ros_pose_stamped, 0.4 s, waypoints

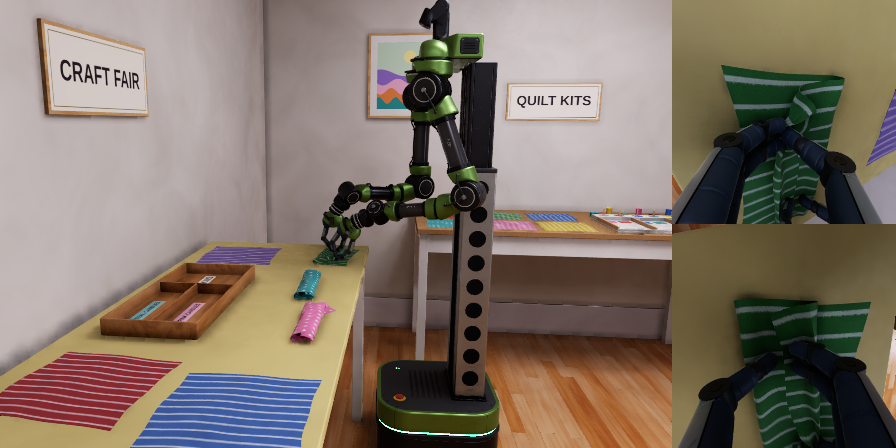R 424 -48 818, -6 0 -100, -99 11 6, 12, tips 0 -15 145, 12 14 146, -12 14 147. L 403 112 825, 41 -10 -91, 90 -14 42, 0, tips 0 6 146, 12 -6 147, -12 -6 147. Base. Camera 250 2167 1326, 8 -98 -18, -100 -8 1
right_pose: {position: {x: 0.4244, y: -0.0479, z: 0.8180}, orientation: {x: 0.666, y: -0.745, z: -0.020, w: 0.021}}
right_gripper: {position: 0.0123}
right_thumb: {thumb_x: 0.0000, thumb_y: -0.0152, thumb_z: 0.1453}
right_index: {index_x: 0.0115, index_y: 0.0144, index_z: 0.1464}
right_middle: {middle_x: -0.0115, middle_y: 0.0141, middle_z: 0.1468}
left_pose: {position: {x: 0.4030, y: 0.1118, z: 0.8246}, orientation: {x: 0.745, y: 0.631, z: 0.127, w: 0.173}}
left_gripper: {position: 0.0000}
left_thumb: {thumb_x: 0.0000, thumb_y: 0.0056, thumb_z: 0.1458}
left_index: {index_x: 0.0115, index_y: -0.0064, index_z: 0.1469}
left_middle: {middle_x: -0.0115, middle_y: -0.0060, middle_z: 0.1466}
base: {forward: 0.0000, left: 0.0000, turn_left: 0.000}

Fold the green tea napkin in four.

right_pose: {position: {x: 0.4188, y: -0.0477, z: 0.8163}, orientation: {x: 0.666, y: -0.746, z: -0.014, w: 0.015}}
right_gripper: {position: 0.0696}
right_thumb: {thumb_x: 0.0000, thumb_y: -0.0525, thumb_z: 0.1429}
right_index: {index_x: 0.0115, index_y: 0.0410, index_z: 0.1464}
right_middle: {middle_x: -0.0115, middle_y: 0.0425, middle_z: 0.1467}
left_pose: {position: {x: 0.4033, y: 0.1117, z: 0.8244}, orientation: {x: 0.745, y: 0.631, z: 0.127, w: 0.173}}
left_gripper: {position: 0.0005}
left_thumb: {thumb_x: 0.0000, thumb_y: -0.0118, thumb_z: 0.1365}
left_index: {index_x: 0.0115, index_y: 0.0080, index_z: 0.1403}
left_middle: {middle_x: -0.0115, middle_y: 0.0065, middle_z: 0.1407}
base: {forward: 0.0000, left: -0.0001, turn_left: 0.000}
